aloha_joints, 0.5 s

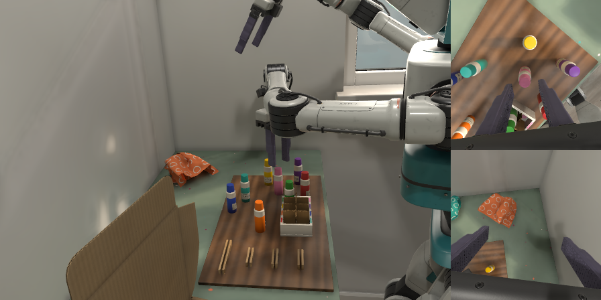R joints 118 26 -83 60 -94 95 -146, 641 -210 441, 50 0 -87, 0 -100 0, 128. L joints 87 3 -84 72 -94 95 -139, 483 -36 127, -1 1 -100, -47 -88 0, 44. Torso joints 351. Base. Camera 95 1050 631, 43 -82 -37, -90 -44 -7
[1.518, 0.044, -1.460, 1.255, -1.648, 1.665, -2.423, 0.35, 2.067, 0.458, -1.443, 1.052, -1.645, 1.661, -2.552, 1.00, 0.351, 0.000, 0.000, 0.000]

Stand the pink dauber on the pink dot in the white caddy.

[1.467, 0.055, -1.495, 1.268, -1.684, 1.614, -2.420, 0.35, 2.067, 0.458, -1.444, 1.052, -1.645, 1.661, -2.552, 1.00, 0.351, 0.000, 0.000, 0.000]
